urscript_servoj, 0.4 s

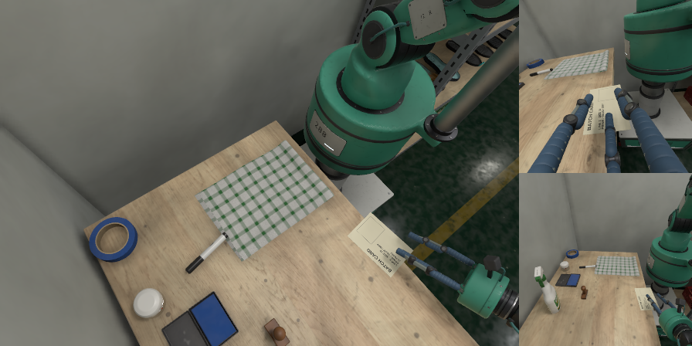R joints -76 35 34 87 -22 89 -39, 239 390 61, 16 -90 -40, -82 -34 46, 50. Torso joints 154. Camera 690 305 822, -31 -35 -88, -81 59 5
servoj([-1.3310, 0.6093, 0.5952, 1.5215, -0.3796, 1.5491, -0.6841])
rq_move(155)
set_torso([0.154])

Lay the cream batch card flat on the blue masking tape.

servoj([-1.3963, 0.7586, 0.5471, 1.3858, -0.3332, 1.7157, -0.6729])
rq_move(192)
